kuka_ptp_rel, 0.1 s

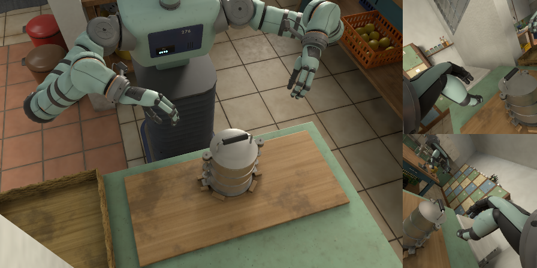R joints 74 60 -15 111 105 -77 34, 543 -118 1144, 31 41 -86, 55 65 51, 40, tips 13 13 105, 18 66 105, 3 65 105. L joints 63 73 -5 114 104 -81 62, 540 213 1144, 28 -46 -85, -88 24 -42, 40, tips 12 -13 105, 18 -66 105, 4 -66 106. Torso joints 165. Base. Camera 1018 -171 1752, -55 16 -82, 28 96 0

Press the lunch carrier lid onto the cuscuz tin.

END
